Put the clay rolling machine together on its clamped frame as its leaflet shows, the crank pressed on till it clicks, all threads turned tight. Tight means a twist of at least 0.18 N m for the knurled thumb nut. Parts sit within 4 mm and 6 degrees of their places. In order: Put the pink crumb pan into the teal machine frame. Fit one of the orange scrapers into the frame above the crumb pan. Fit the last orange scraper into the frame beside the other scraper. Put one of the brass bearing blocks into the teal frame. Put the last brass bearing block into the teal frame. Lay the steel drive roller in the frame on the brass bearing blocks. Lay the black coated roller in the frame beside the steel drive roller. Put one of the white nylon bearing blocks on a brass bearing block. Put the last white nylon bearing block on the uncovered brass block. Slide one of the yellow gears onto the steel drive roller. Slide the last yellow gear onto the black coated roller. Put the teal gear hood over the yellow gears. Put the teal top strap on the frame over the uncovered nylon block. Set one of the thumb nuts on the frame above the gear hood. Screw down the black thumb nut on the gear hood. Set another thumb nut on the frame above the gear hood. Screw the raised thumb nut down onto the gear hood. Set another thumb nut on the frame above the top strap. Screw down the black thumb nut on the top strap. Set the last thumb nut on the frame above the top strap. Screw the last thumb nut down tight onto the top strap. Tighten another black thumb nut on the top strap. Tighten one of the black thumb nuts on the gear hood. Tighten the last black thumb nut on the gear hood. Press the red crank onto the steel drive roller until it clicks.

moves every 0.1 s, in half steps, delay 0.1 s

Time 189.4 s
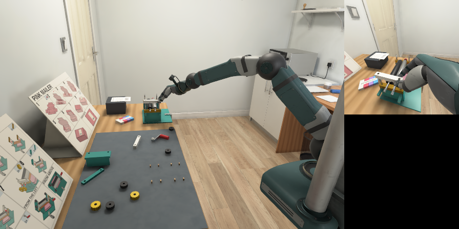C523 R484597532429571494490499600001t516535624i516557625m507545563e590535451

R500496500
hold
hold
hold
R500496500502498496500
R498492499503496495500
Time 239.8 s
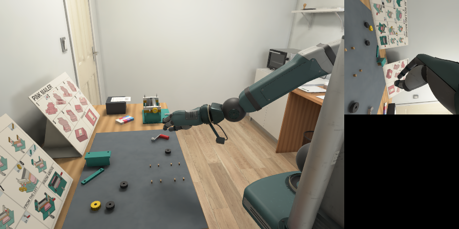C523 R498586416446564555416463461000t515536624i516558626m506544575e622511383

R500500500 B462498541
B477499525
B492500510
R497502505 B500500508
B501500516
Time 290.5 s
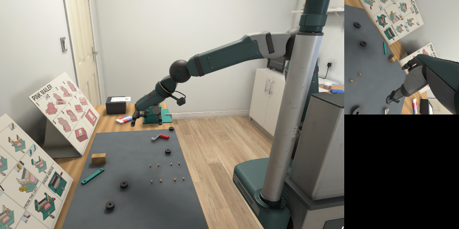C523 R474587438494597523401497486053t516500625i515592626m506544574e589514421

R443498471472526507500t500509492i500488484
R443502471472526507500t500512483i501489483
R446508470474524508500t500510485i501491490
R446518468475524506500t500510489i501490496
R446538468473524505500t501510496i501490500
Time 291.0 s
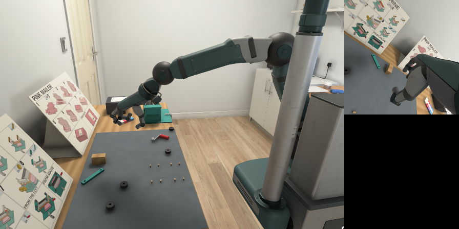C523 R459588430491600500401491511029t516515609i516576608m506544574e577518421

R446560468473526505500t501510498i500495500
R448576469472526507500t501503499i501497500
R451578468472524507500i500499500
R454570467473524505500t500499500
R454558467473524505500t500502500
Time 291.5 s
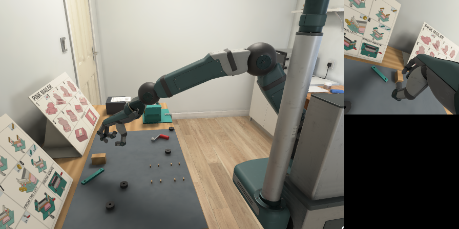C523 R446603422485597480406493534017t517524606i517568608m506544574e565525420

R455548468473524505500t499500500i500498499
R458540472474522503500t500503499i501496498m500500498
R472524480483516503500t500501500i500499500m500500501
R487510490492508503500t500503499i500498499m500500499
R497502496t500501501i499502501m500500502
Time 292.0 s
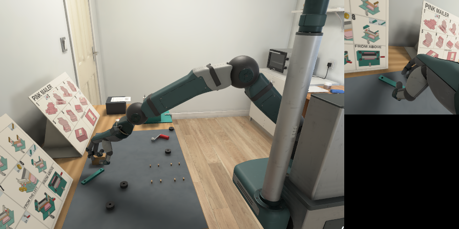C523 R434615414477590463415500552014t517525606i518565607m506544573e554534419

Rm500500501
R500500500500500500500i500502501
hold
hold
hold
R493522488500498500500
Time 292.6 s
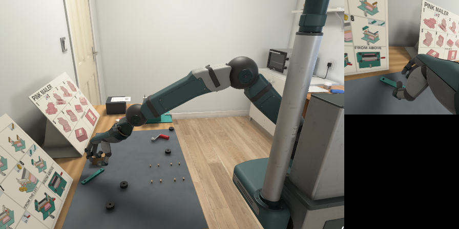C523 R434615413476589462415500553014t517527607i518567608m506544574e553534418

R485542475500496500500
R486546478
R494536489
R500532496
R501528498
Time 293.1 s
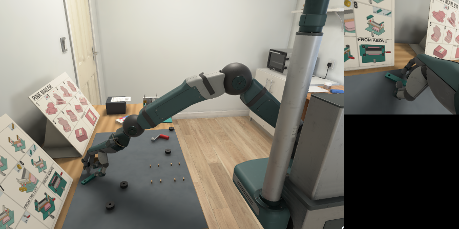C523 R431624409477589461414500552014t517527607i518567608m506544574e549538417

R500518500
hold
R500502500500500500500t500505500i500495500
hold
Ri500495500
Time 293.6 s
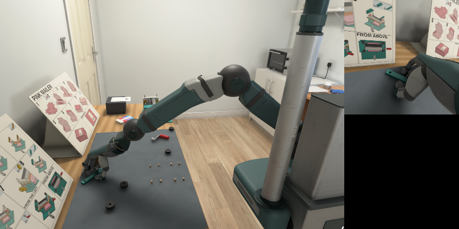C523 R432627409477589461414500552012t517528606i517566608m506544574e548540417

Ri501495500
Rt500502500i500495500
Rt500502500i500495500
Rt500503500i500495500
Rt500504500i501495500
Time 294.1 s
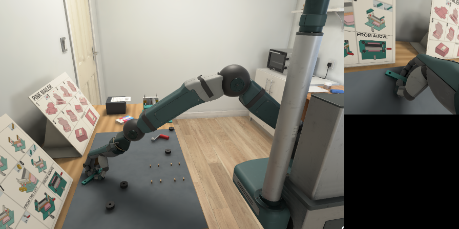C523 R431627409477589461414500552005t518531607i518559608m506544574e548540417

Rt500500499i500499499
Rt501502498i501497497m500500499
Rt500505497i501495496m500500497
Ri501494497
Rt500504498i501495498m500500497
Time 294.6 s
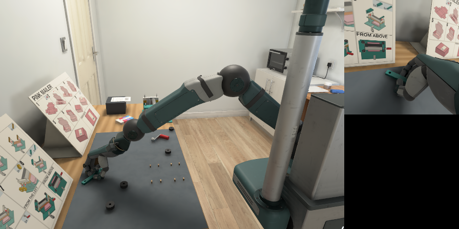C523 R431627409477589461414500552003t518533606i519558608m506544573e548540417

Rt500503498m500500497
Rm500500497
R500502500t500504498i501494497m500500497
Rt499502499i500496498m500500497
R500500500t500503498i501495497m500500497
R500494500i501494497m500500497
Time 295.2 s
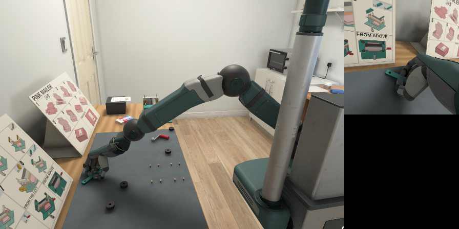C523 R431627409477589461414500552003t518533606i519558608m506544568e548540417

R500484500t500504498m500500497
R500462500t499502499i500495498m500500497
R503444499t499500499i500497498m500501498
R513434500m500501500
R530434501m500500502
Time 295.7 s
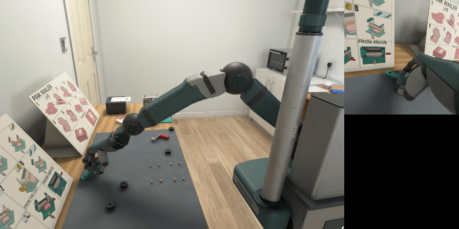C523 R432619409477589461414500552003t518533606i518558608m506544563e552535417

R558442503
R582454503
R593460504m500500501
R596462503t500502499i500496498
R598462504t500503499i501496498m500500499
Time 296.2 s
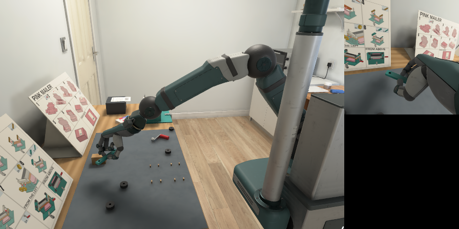C523 R450605410476589462415499552003t518533606i518558608m506544565e571521417

R598462504501502498500i501495498m500501498
R598462504t500504498i501494497
R598464504
R598464504m500500499
R596462503
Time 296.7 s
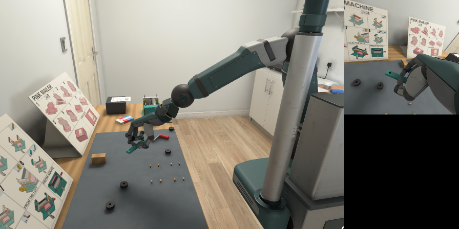C523 R474596411476589462415499553003t518533606i518558608m506545564e592513417

R596462503499502497500
R590464505
R562476505
R528490502500500500500
R507498499t500503498
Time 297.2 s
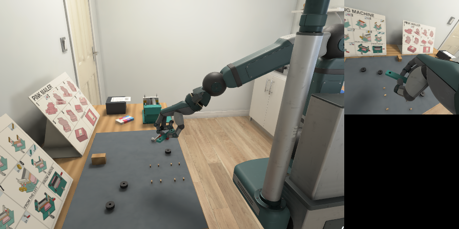C523 R497587412475589462416500554003t518533606i518558608m506545563e619511417

Rt500501499i501496498
Rt500500499i501497498m500500501
Rm500500502
Rm500499502
Ri500497499m500499502
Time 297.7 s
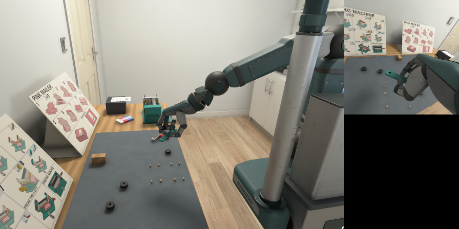C523 R497587412475589462416500554004t518533606i519558608m506545564e619511417

B500500501
B501500509
B503500525
B505500543
R501500498 B507500557
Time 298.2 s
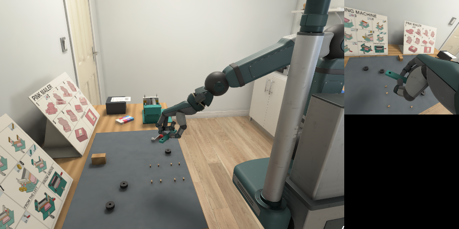C523 R497587409477589461414500551003t518533606i518558608m506544566e619511418

B508500565
B509500568
R500500500 B508500565
B507500557
B505500544
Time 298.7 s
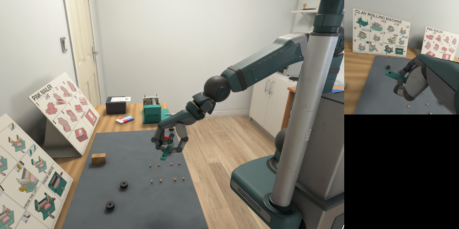C523 R498587386486589457405500530003t518533606i518558608m506544566e614511422

B504500528
R499500502 B501500512
B500500511
B500500523
B500500541
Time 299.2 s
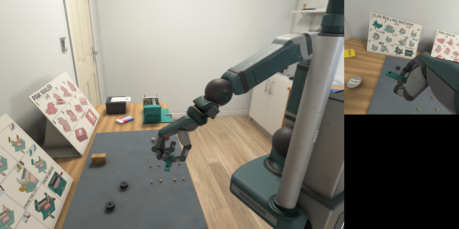C523 R499587376491589456402500521003t518533606i518558608m506544566e611511423

B500500555
R501500498 B500500565
R501500498 B500500571
B500500572
B500500568
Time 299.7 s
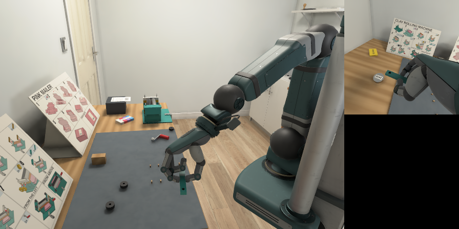C523 R508587353500589455400500500003t518533606i518558608m506544566e608511423

B500500561
B500500550
B500500537
R499498502 B500500521
hold
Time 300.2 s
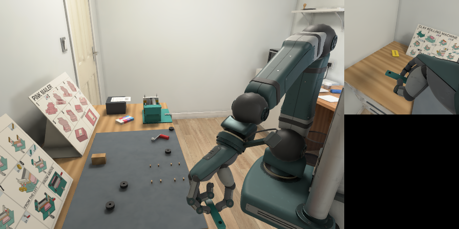C523 R522587333509589456402500479003t518533606i518558608m506544566e605511421

R499500502
hold
hold
hold
R461500522500510500500
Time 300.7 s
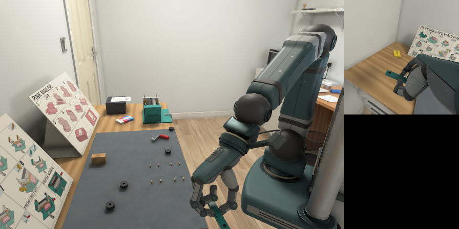C523 R523587332510589456402500478003t518533606i518558608m506544566e605511421

R422500543500520500500
R402500554500524500500i501497498
R401500555500524500500t500502500i501496498
R400500557500524500500t500502499i501495497m500501499
R400500557499524502500t500503499m500501498
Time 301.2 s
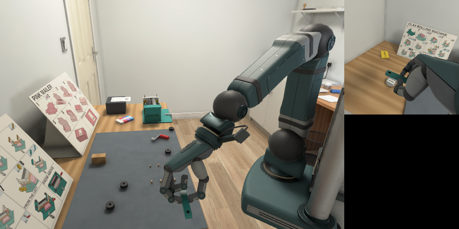C523 R505587341503589455400500494003t518533606i519558608m506544566e600510417

R400498559499522502500t500504498i501494497
R400498559501520503500m500500498
R401500562502520501500
R405500566500520500500i501493496
R413500577499520502500
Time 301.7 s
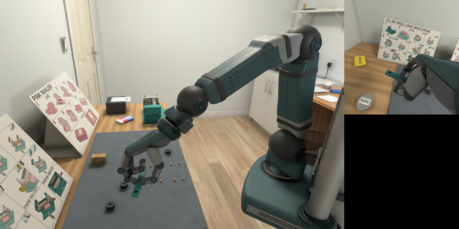C523 R479587355494589455401500513003t518533606i519558608m506545563e588512411

R421500584499520502500
R430500593499522502500
R437500596500522500500
R442500601502520501500
R442500601502520501500
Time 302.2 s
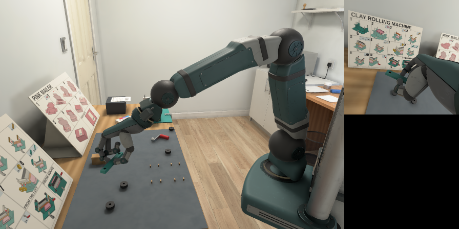C523 R459587376486589457405500532003t518533606i518558608m506545563e577514411

R442500601499520502500
R443500599499520502500
R443500599502518501500
R445500598502518501500
R448500602500518500500
